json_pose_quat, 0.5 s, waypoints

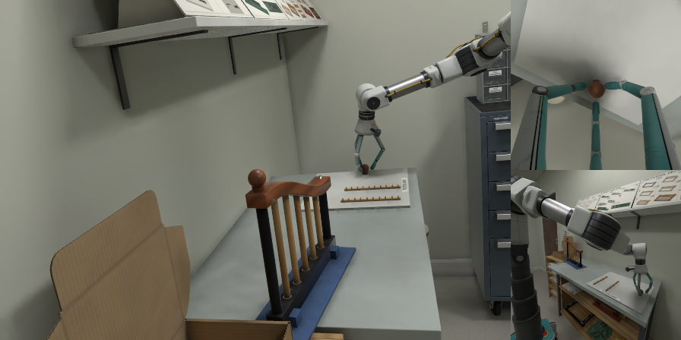R 588 -546 37, 15 -12 -98, 97 20 12, 44, tips 0 -28 199, 24 14 199, -24 14 199. Base. Camera 216 1267 560, 41 -88 -25, -91 -38 -14
{"arm": {"position": [0.588, -0.546, 0.037], "rotation": [0.096, 0.634, 0.768, -0.001], "gripper": 0.044, "thumb": [0.000, -0.028, 0.199], "index": [0.024, 0.014, 0.199], "middle": [-0.024, 0.014, 0.199]}, "base": [0.000, 0.000, 0.000]}

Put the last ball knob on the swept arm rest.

{"arm": {"position": [0.588, -0.542, 0.039], "rotation": [0.003, 0.636, 0.772, -0.002], "index": [0.025, 0.015, 0.199]}}
